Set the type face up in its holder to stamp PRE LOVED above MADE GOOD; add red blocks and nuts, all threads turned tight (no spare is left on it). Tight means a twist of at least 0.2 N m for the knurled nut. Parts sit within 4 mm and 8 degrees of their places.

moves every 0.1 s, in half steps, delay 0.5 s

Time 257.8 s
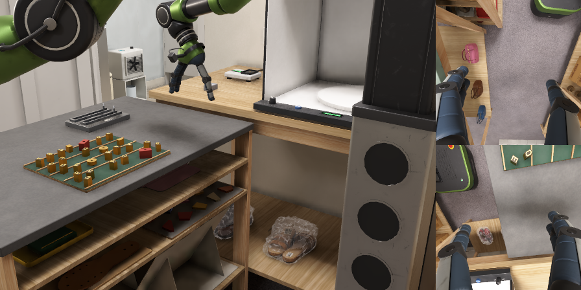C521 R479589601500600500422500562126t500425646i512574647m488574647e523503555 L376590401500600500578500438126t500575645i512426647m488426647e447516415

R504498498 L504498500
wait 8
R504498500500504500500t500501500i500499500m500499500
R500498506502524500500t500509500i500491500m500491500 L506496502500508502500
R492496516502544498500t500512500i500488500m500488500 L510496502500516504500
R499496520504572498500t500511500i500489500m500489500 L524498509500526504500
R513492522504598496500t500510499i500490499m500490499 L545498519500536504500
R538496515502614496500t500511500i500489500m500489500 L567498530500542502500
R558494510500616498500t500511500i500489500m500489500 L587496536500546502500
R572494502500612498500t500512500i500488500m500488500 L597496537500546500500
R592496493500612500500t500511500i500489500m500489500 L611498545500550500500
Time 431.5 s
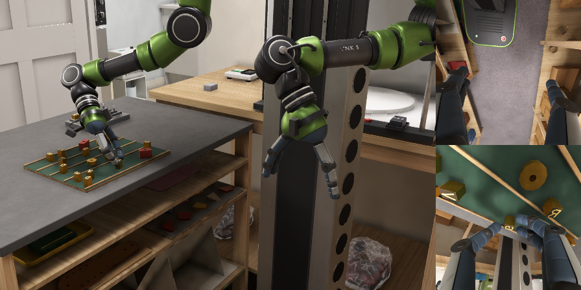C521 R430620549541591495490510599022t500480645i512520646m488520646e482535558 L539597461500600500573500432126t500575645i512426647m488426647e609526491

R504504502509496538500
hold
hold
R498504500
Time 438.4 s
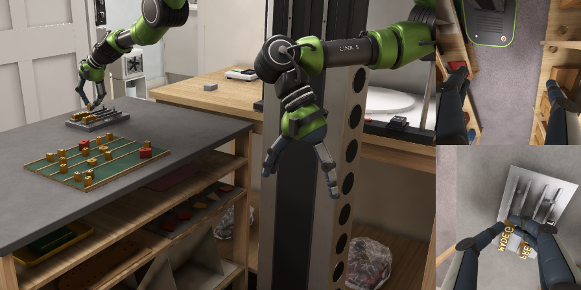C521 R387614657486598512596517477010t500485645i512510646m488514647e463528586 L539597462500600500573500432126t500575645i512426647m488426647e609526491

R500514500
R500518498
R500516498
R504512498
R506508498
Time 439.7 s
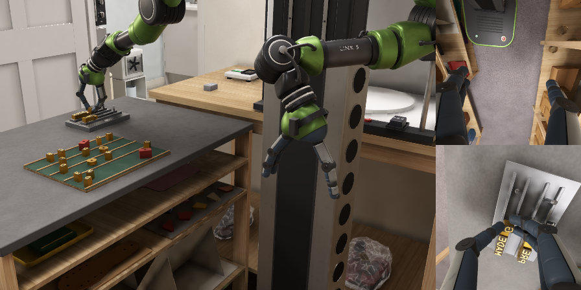C521 R387618657490599508597511477010t500485645i512510646m488514647e459525590 L539597462500600500573500432126t500575645i512426647m488426647e609526491

hold
hold
hold
hold
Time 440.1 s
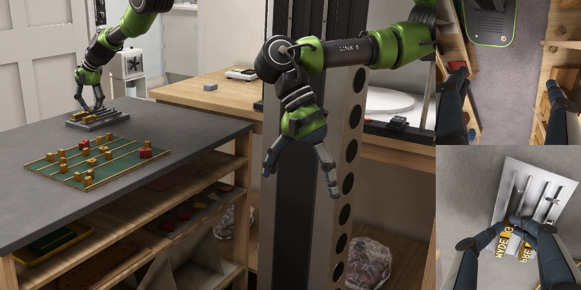C521 R386620657504600498597496476010t500485645i512510646m488514647e448514602 L539597462500600500573500432126t500575645i512426647m488426647e609526491

Rt500503499m500496498
Rt500501500m500498500
Rt500499500i500501500m500501500
Rt500498500i500503500m500502500
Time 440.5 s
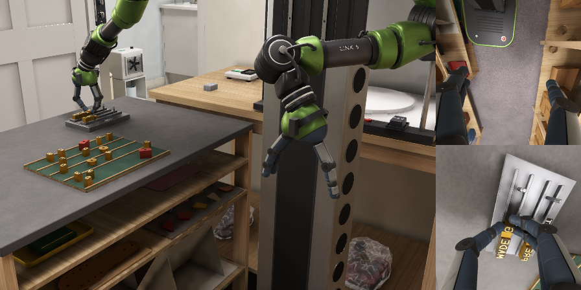C521 R385620657508600496597491476010t500485645i512510646m488514647e444510605 L539597462500600500573500432126t500575645i512426647m488426647e609526491

Rt500496500i500504500m500503500
Rt500496500i500505500m500504500
Ri500504500m500504500
Rt500499500i500505501
Ri500504501
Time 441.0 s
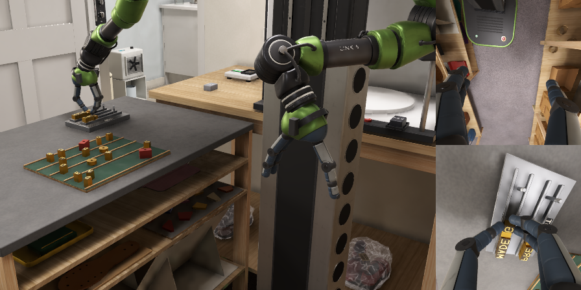C521 R385620657508600496597491476012t500484645i512510646m488515647e444510605 L539597462500600500573500432126t500575645i512426647m488426647e609526491

hold
Rm500500499
Ri500501500
hold
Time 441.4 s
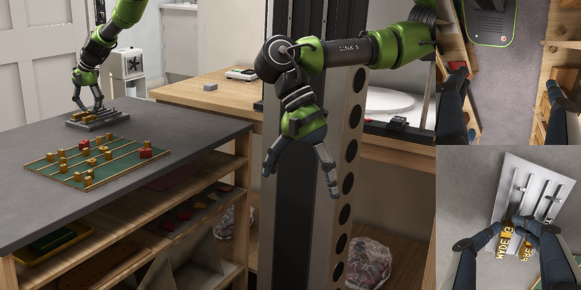C521 R385620657509600496597491477020t500480645i512515646m488519647e444510605 L539597462500600500573500432126t500575645i512426647m488426647e609526491

Ri500501500
hold
R500492498
R500482498
R502468498500498500500
R504456496
R506454490500490500500
R507466480502480500500
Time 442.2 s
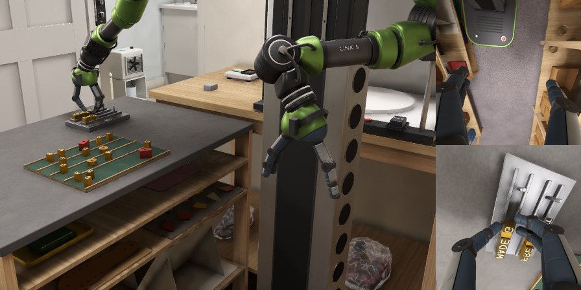C521 R385620657508600496597491476022t500480645i512519646m488520646e444511604 L539597462500600500573500432126t500575645i512426647m488426647e609526491

R513482462504458498500
R520494441508434498500
R528498419512408498500
R533498401516388500500
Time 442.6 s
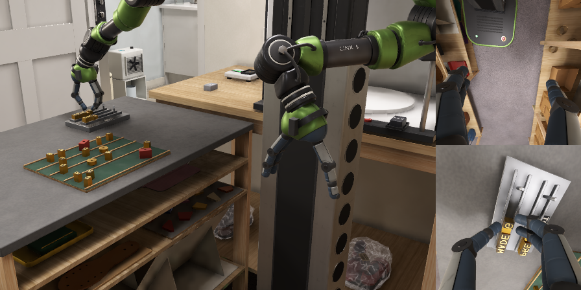C521 R385615657508600496597491477023t500480645i512519646m488520646e450517598 L539597462500600500573500432126t500575645i512426647m488426647e609526491

R537498389518374504500
R541498383516366506500
R543500383516364510500
R543500385514362512500
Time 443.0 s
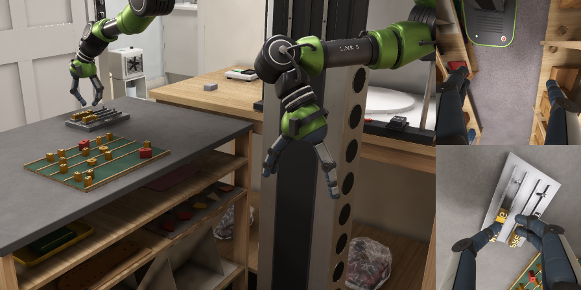C521 R388612651510599502599490503023t500480645i512519646m488520646e456524590 L539597462500600500573500432126t500575645i512426647m488426647e609526491

R543500385510362514500
R541500385506362516500
R541500389502366516500
R539500393500370518500
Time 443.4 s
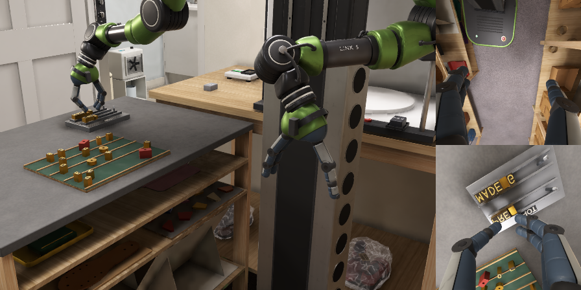C521 R394611633501599517572487568023t500480645i512519646m488520646e467531576 L539597461500600500573500432126t500575645i512426647m488426647e609526491

R535502405498384516500
R530506421496402512500
R520514443496428508500
R513526464496454504500
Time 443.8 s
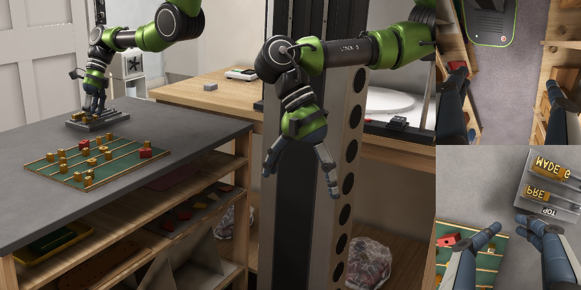C521 R400611613478596516503485599023t500480645i512519646m488520646e477534566 L539597461500600500573500432126t500575645i512426647m488426647e609526491

R507530480498474502500
R504526492
R502518498
hold
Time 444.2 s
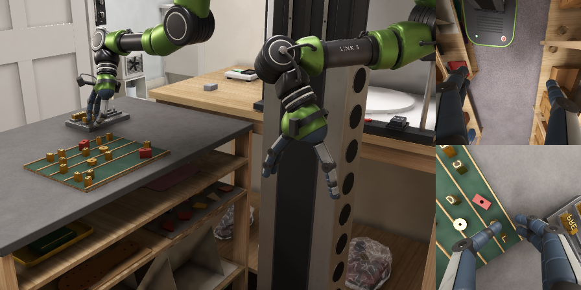C521 R406612597466594496443482580023t500480645i512519646m488520646e481535562 L539597461500600500573500432126t500575645i512426647m488426647e609526491

hold
hold
hold
hold
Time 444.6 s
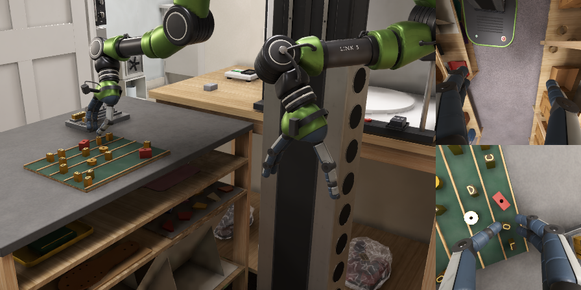C521 R407617593465593489431482570023t500480645i512519646m488520646e480535563 L539597461500600500573500432126t500575645i512426647m488426647e609526491

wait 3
R502504502
R502508502498500502500
R502518502
R502524502t500504500i500496500m500497500
R500524500t500505500i500495500m500496500
R500518500t500505500
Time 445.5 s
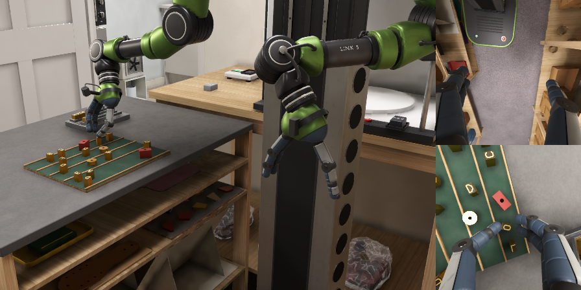C521 R407618594465593490431482571023t500480645i512519646m488520646e480535563 L539597461500600500573500432126t500575645i512426647m488426647e609526491

R500510500t500504500i500495500m500496500
Rt500503500i500497500m500496500
Rt500501500i500499500m500499500
Rt500504498i500499499m500498499
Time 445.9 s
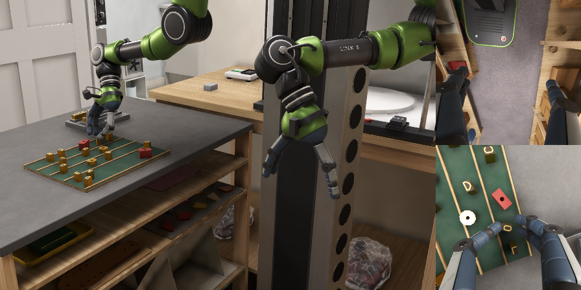C521 R407621594465593489432482571016t500483645i512516646m488517646e478535564 L539597461500600500573500432126t500575645i512426647m488426647e609526491

hold
Rt500505498i500497499m500496498
Rm500495498
hold
R502494500t500503500
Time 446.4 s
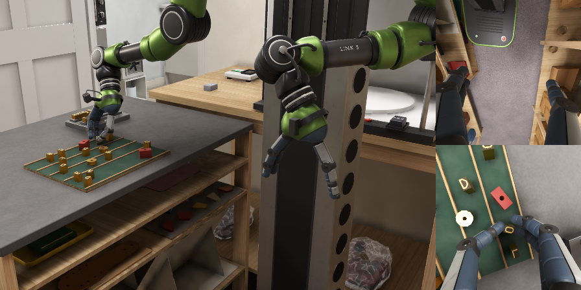C521 R407622594465593489431482571012t500485646i512513646m488516647e478535565 L539597461500600500573500432126t500575645i512426647m488426647e609526491

R502482500m500494499
R502468500
R502452500500502500500
R498442506500510500500
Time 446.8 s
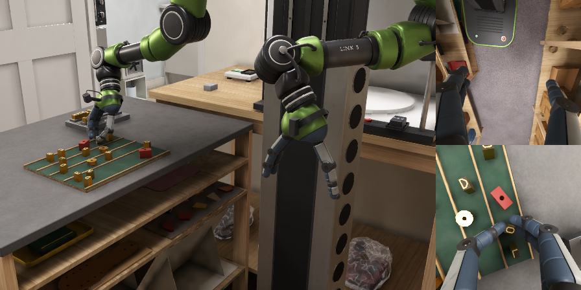C521 R407623594465593489431482571009t500487645i512510645m488516646e478535565 L539597461500600500573500432126t500575645i512426647m488426647e609526491

R496438516500522500500
R491448534498542498500
R486464556494566498500
R480480579492592498500
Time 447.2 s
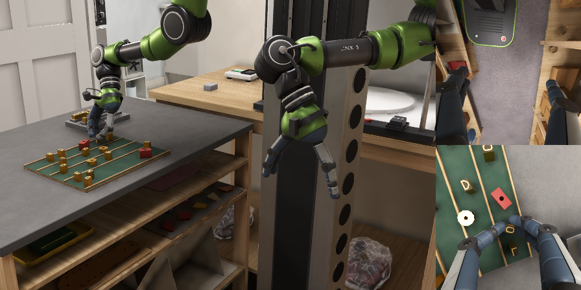C521 R407619594465593489432482571009t500487646i512510645m488516647e479535563 L539597461500600500573500432126t500575645i512426647m488426647e609526491

R475492595490614500500
R471498605488628500500
R469498613488636504500
R469498615488638506500
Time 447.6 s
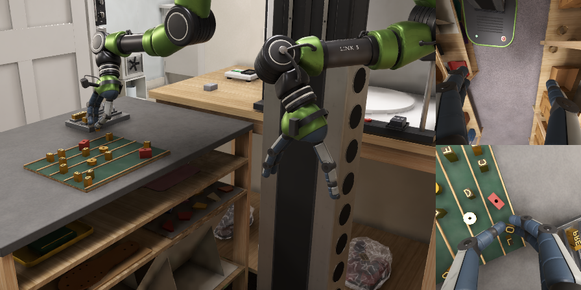C521 R406610597464593494443483581009t500487646i512510645m488516647e481535563 L539597461500600500573500432126t500575645i512426647m488426647e609526491

R469498617490640508500
R467498615492638510500
R467498617494638512500
R467498615498632514500
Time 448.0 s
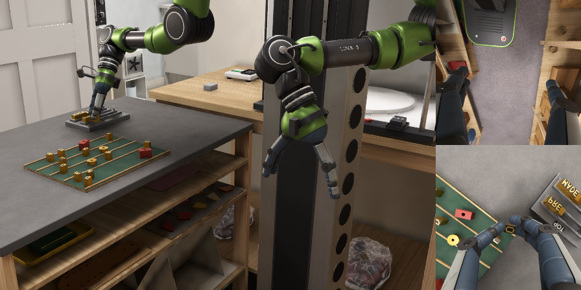C521 R401609614467594512504489599009t500487646i512510645m488516647e479535566 L539597461500600500573500432126t500575645i512426647m488426647e609526491

R469498611502626516500
R471498599506612514500
R474498583508596512500
R478504561508572508500
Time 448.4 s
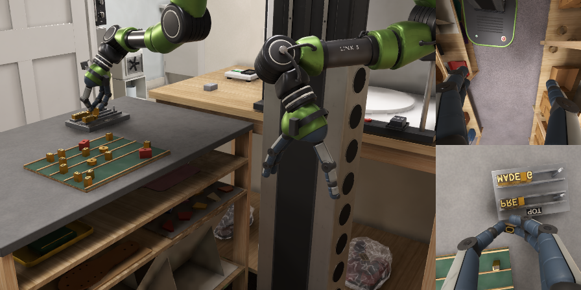C521 R396609634480594528575496566009t500487646i512510645m488516647e476534569 L539597461500600500573500432126t500575645i512426647m488426647e609526491

R485514538508548506500
R490520518506526502500
R498520506504512500500
R500514502504504498500
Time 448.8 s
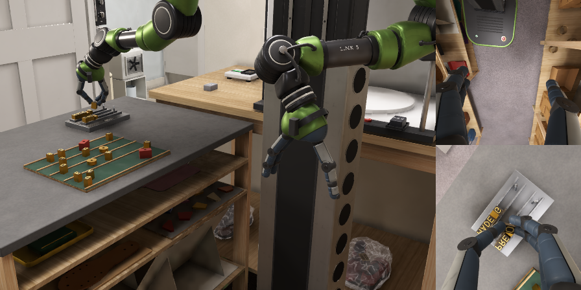C521 R391609652498593536600502500009t500487646i512510645m488516647e468532576 L539597462500600500573500432126t500575645i512426647m488426647e609526491

hold
hold
R502498498
hold
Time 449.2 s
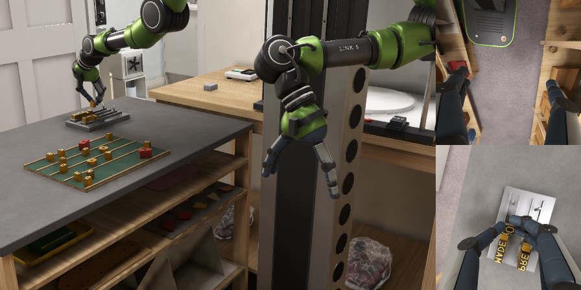C521 R389612659506592539596506472009t500487646i512510645m488516647e462529580 L539597462500600500573500432126t500575645i512426647m488426647e609526491

hold
hold
hold
R502496502494496502500
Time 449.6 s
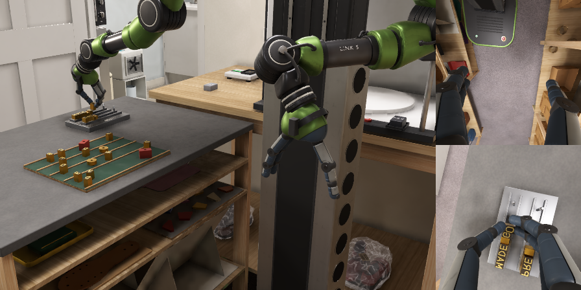C521 R389613659507591540596505471009t500487646i512510645m488516647e461529580 L539597462500600500573500432126t500575645i512426647m488426647e609526491

R500496502492494502500
R500502504492494502500
R500512502
R502518500
R502516498
R502512498
R504508496
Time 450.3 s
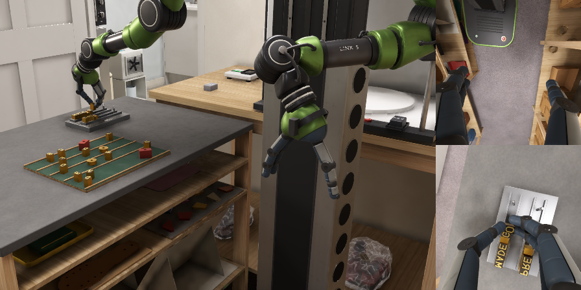C521 R388613660505592538596505473009t500487646i512510645m488516647e461529581 L539597461500600500573500432126t500575645i512426647m488426647e609526491

R506506496498500498500
R504504498496500496500
R500504500490500486500
R494506502485500478500
